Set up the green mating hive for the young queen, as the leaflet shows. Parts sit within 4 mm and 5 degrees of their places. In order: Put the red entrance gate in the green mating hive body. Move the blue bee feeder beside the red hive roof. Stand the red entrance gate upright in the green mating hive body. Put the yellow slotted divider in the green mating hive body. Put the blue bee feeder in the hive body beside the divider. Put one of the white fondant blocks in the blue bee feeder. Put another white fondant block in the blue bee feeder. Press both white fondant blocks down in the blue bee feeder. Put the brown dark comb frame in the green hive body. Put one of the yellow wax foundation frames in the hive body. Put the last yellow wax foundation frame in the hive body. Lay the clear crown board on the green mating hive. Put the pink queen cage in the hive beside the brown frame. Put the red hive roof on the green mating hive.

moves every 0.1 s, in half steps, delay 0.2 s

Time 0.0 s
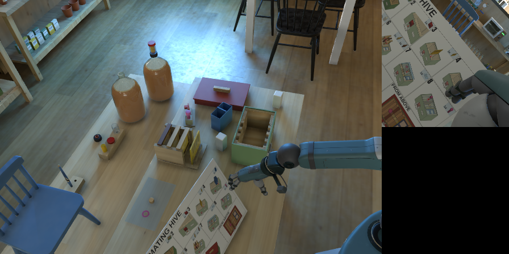C548 R529763408500600500403500526096t515488623i521606624m504606625e642694381

hold
R500498500
R500492500e500492500
R500484500e500482500
R500476500e500474500
R500468500e500468500
R500460500e500462500
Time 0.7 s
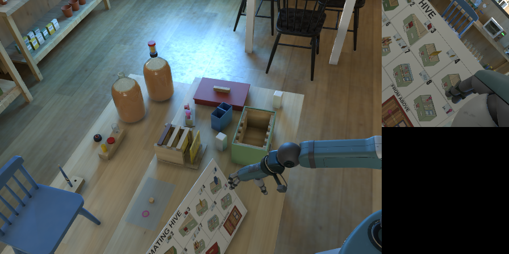C548 R529761408500600500403500526096t515488623i521606624m504606625e642693381

R502454501e500458500
R502448501e503456499
R500448500e502456501
R500450500e500456500
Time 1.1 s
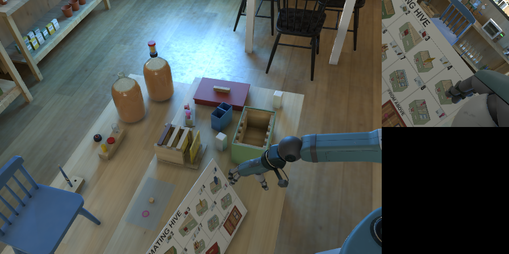C548 R529753408500600500403500526096t515488623i521606624m504606625e642685381

R500456500e500456500
R500456500e500456500
R500458500e500456500
R500456500e500456500
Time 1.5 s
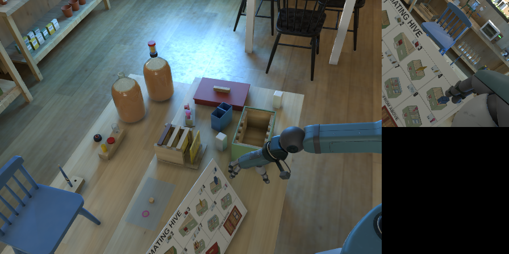C548 R529743408500600500403500526096t515488623i521606624m504606625e642676381

R500458500e500456500
R500456500e500456500
R500458500e500456500
R500458500e500456500
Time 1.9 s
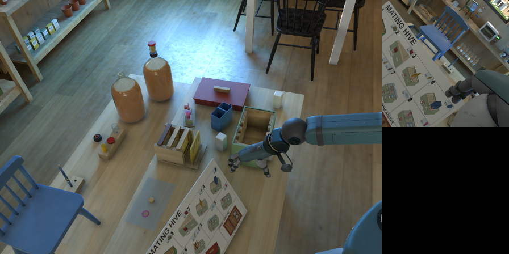C548 R529734407500600500403500526096t515488623i521606624m504606625e642667381

R500456500e500456500
R500456500e500456500
R500454500e500456500
R500456500e500456500
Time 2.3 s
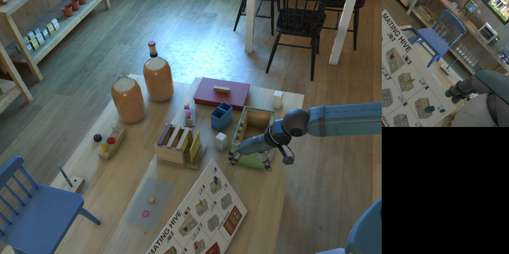C548 R529725407500600500403500526096t515488623i521606624m504606625e642658381

R500458500e500456500
R502458501e500456500
R500454500e500456500
R500456500e500456500
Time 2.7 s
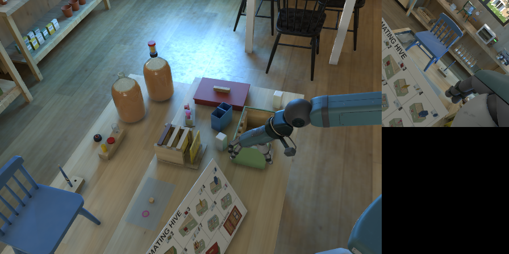C548 R529716407500600500403500526096t515488623i521606624m504606625e642649381

R500456500e500456500
R500458500e500456500
R500456500e500456500
R500456500e500456500
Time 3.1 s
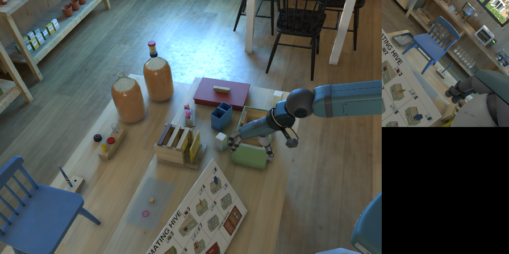C548 R529707407500600500403500526096t515488623i521606624m504606625e642640381

R500454500e500456500
R502456501e500456500
R502456501e500456500
R500456500e500456500
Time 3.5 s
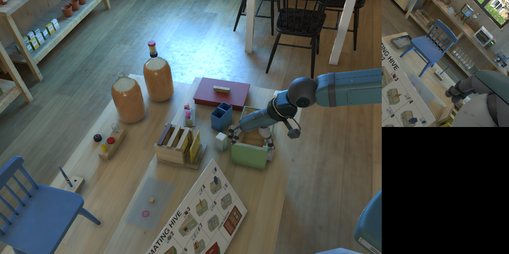C548 R529698407500600500403500526096t515488623i521606624m504606625e642631381

R500456500e500456500
R500460500e500456500
R500466500e497456501
R500476500e497464501
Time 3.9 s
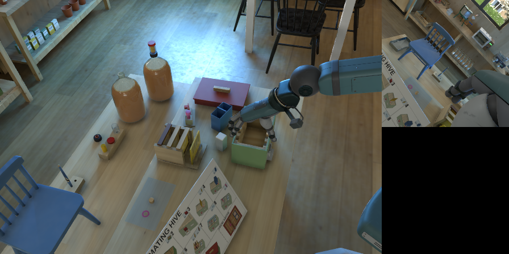C548 R529689407500600500403500526096t515488623i521606624m504606625e642621381

R500484500e497478501
hold
hold
hold
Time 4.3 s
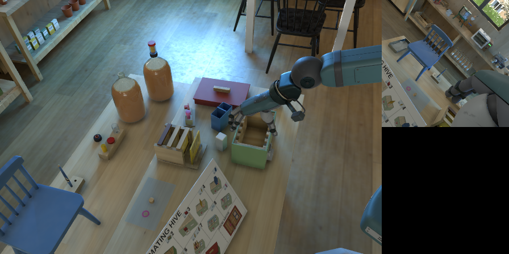C548 R529683407500600500403500526096t515488623i521606624m504606625e642614381

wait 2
Ri499500500m500496500
Ri497500500m500476497
Ri496500500m501449480
Ri495500500m502445456
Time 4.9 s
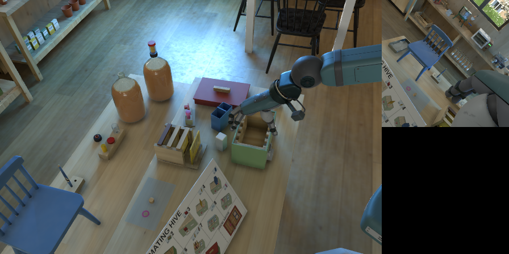C548 R529683407500600500403500526096t515488623i521606624m504606625e642614381

Rm502465456
Rm501487473
hold
Rm500499495
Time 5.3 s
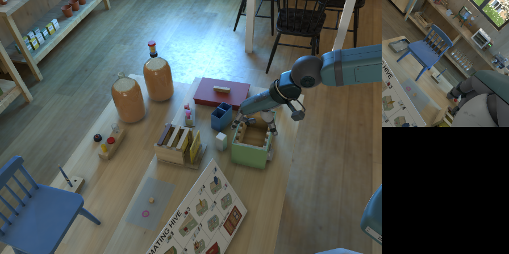C548 R529683407500600500403500526073t515488623i516605624m506546587e642614381

hold
hold
hold
hold
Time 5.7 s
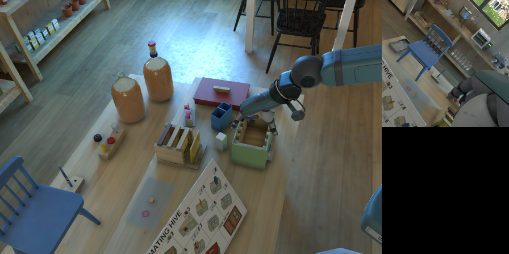C548 R529683407500600500403500526072t515488623i515605624m506544576e642614381

hold
B501500500
B506500502
B516500504
B529500507
B540500510
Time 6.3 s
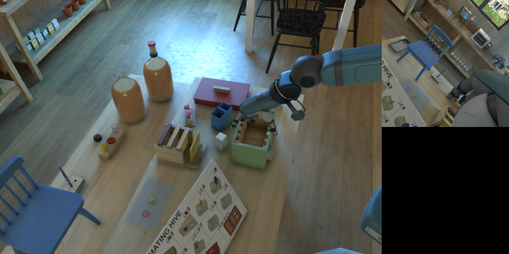C548 R529683408500600500403500526072t515488623i515605624m506544575e641614381

B549501513
B557501515
B564501515
B568501515
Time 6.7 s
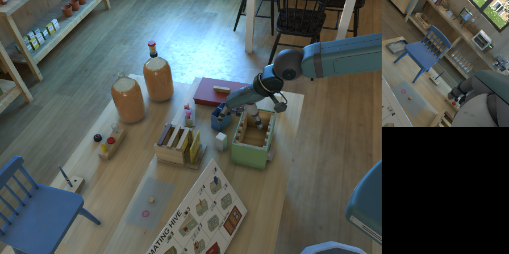C548 R518683416500600500403500523072t515488623i515605624m506544575e631614392

B570501517
B570501516
B568501516
B564501516
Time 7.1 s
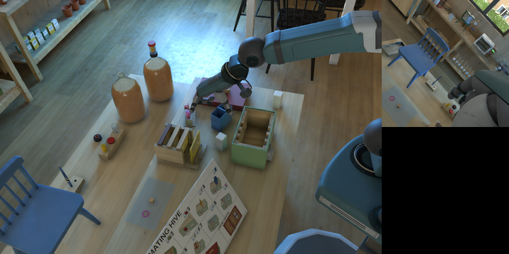C548 R497683430500600500402500519072t515488623i515605624m506544575e612614411

B558501514
B551501512
B542500509
R503498499 B531500507
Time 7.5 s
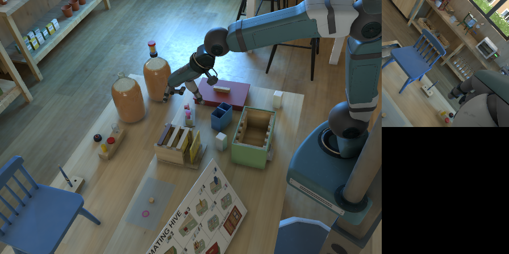C548 R476683442500600500401500514072t515488623i515605624m506544575e592614429

B520500505
hold
hold
hold
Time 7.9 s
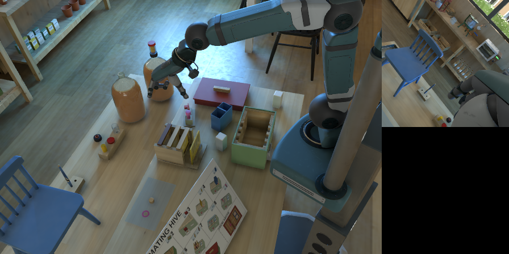C548 R465683449500600500401500512072t515488623i515605624m506544575e581614438

hold
hold
hold
hold
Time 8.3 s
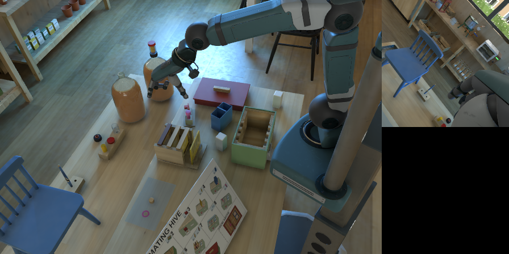C548 R466683448500600500401500512072t515488623i515605624m506544575e581614438

hold
hold
hold
R488534530506498501500t500509502i500485502
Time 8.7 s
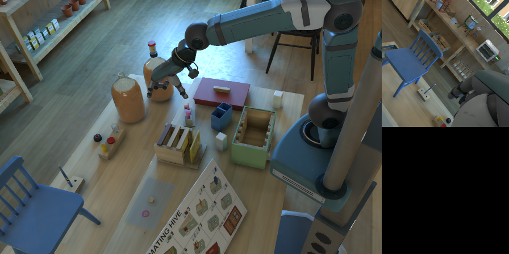C548 R466683448500600500401500512072t515488623i515605624m506544575e581614438

R477566560512496503500t500512502i500483502
R471586577514496502500t500512501i500485501
R474584581514496502500t500511500i500489500
R480584581516496503500t500509500i500489500
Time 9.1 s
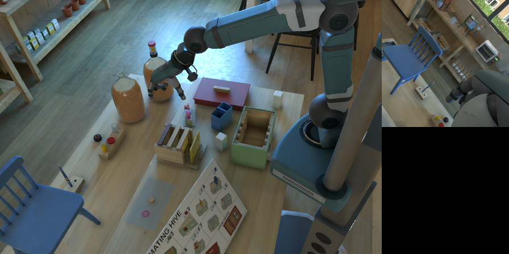C548 R463689454499600504401499511059t515495625i515593626m506544575e577615439

R482582582516496503500t500510500i500489500
R483582585517496501500t500510500i500495500
R487584586515498500500t500509500i500495500
R491582586517498501500t500508500
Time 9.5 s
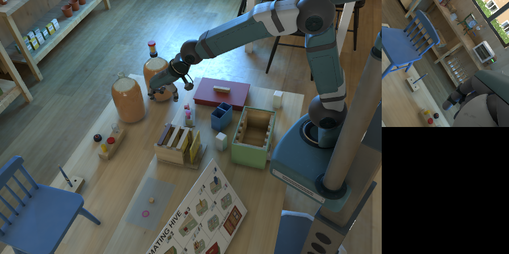C548 R458706470498599515400497508039t515507625i515579626m506544575e566618443

R494580585517498501500t500501499i500494499m500500499
R496580586517498501500t501512498i502484497m500500497
R498580587516498499500t500503499i500497499m500500499
R501580589516498499500t501513498i501491498m500500498
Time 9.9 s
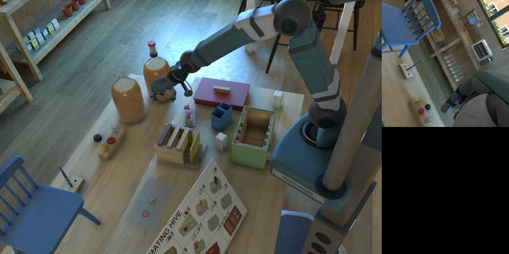C548 R456723488497597525400496505027t515517625i515574626m506544575e554623451

R504578588516498499500t499497501i498509502m500500502
R508578589516498499500i499507501
R510578588517498497500i499508501
R512578589517498497500
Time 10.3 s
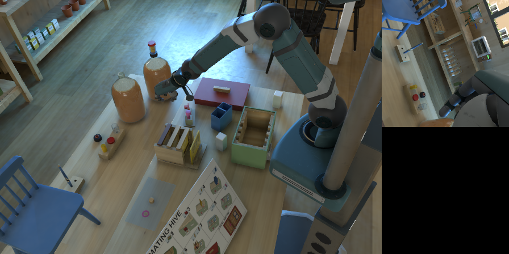C548 R455740505498593536400496504015t516525623i516566624m506544573e544631460

R515578588517498497500
R517578587517498497500
R520576586517498497500
R524576588515500496500
